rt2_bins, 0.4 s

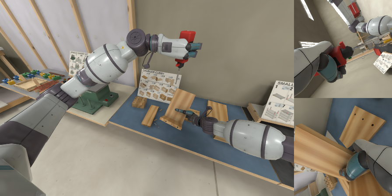R 812 7 882, 25 97 -3, 63 -19 -75, 11, tips 19 40 153, 37 69 154, 3 75 155. L 699 0 1351, 70 -71 -4, 70 70 -11, 0, tips 13 -55 141, 27 -38 131, 8 -43 97. Base. Head 22 38. Camera 201 31 1446, 73 29 -62, 37 -93 0

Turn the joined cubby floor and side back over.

0 127 119 126 124 90 157 255 129 129 127 128 131 129 128 127 127 128 128 128 128 128 128 255 128 128 128 128 128 128 128 128 128 128 128 128 128 128
